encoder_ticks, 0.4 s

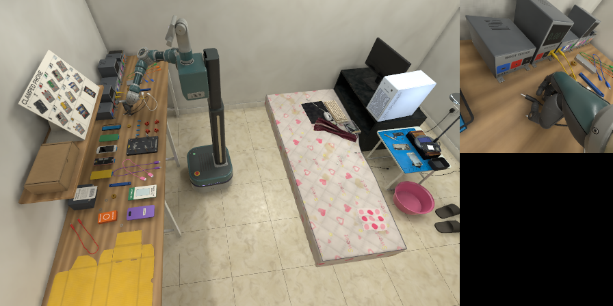R joints 74 39 -105 102 -143 89 -36, 550 -165 11, 20 10 -98, 44 -90 0, 8, tips 17 30 106, 18 64 108, 7 43 74, -10 40 66, -21 39 60. Torso joints 701. Base. Camera 63 1322 1305, -11 -59 -80, -98 20 -1
2891,2489,853,3212,422,3061,1638,8,17,30,106,18,64,108,7,43,74,-10,40,66,-21,39,60,701,0,0,2048

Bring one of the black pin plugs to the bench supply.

2871,2478,845,3181,405,3037,1643,9,17,30,106,18,63,108,7,43,75,-10,40,65,-21,39,59,701,0,0,2048
